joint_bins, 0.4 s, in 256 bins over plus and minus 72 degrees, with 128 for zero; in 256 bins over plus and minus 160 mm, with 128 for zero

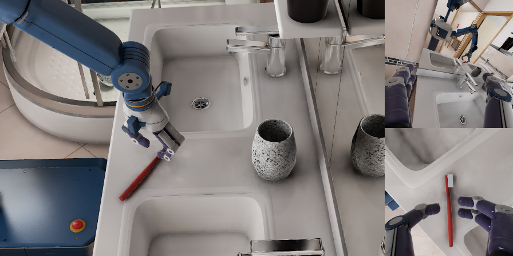R joints 145 29 101 153 40 -147, 541 -346 31, 8 9 -99, 86 -51 2, 29, tips 0 -23 129, 12 23 130, -12 23 130. L joints 164 40 126 -43 34 104, 627 234 250, 90 -40 -15, -31 -86 40, 126, tips 0 75 145, 12 -74 147, -12 -74 147. Torso joints 610. Camera 685 -1221 916, -5 73 -69, 100 1 -7

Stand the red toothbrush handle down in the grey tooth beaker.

117 119 123 129 128 131 55 128 129 128 128 128 129 128 128 129 128 128 128 128 128 128 255 128 128 128 128 128 128 128 128 128 128
